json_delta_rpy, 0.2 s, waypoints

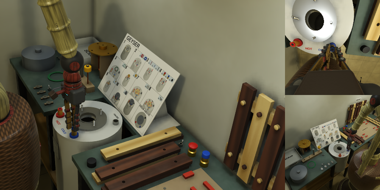R 336 -20 73, 0 0 -100, 26 -97 0, 17. Base. Camera 5 -1181 986, 40 75 -54, 90 -43 7

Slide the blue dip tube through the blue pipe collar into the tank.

{"arm": {"position": {"x": 0.4, "y": -0.1, "z": 1.0}, "rotation": {"roll": -0.3, "pitch": -0.1, "yaw": -0.4}, "grip": 0.20}, "base": {"forward": 0.8, "left": -0.6, "turn_left": 0.0}}
